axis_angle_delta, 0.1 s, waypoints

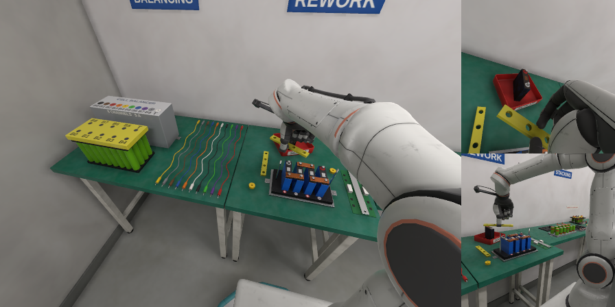R 615 69 160, 2 -2 -100, 84 -54 2, 9, tips 25 45 154, 25 84 156, 9 64 89, -15 61 79, -31 59 72. Base. Camera 22 175 626, 72 16 -67, 22 -98 0

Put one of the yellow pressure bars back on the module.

position: -1.7 -5.5 -1.0; rotation: 0.00 -0.01 1.00 21.6; gripper: 0.0; thumb: 0.1 0.7 -0.2; index: 0.1 -0.6 -0.3; middle: 0.0 -0.1 0.1; ring: 0.0 0.0 0.0; little: 0.1 0.0 0.0
base: 0.1 0.1 0.0
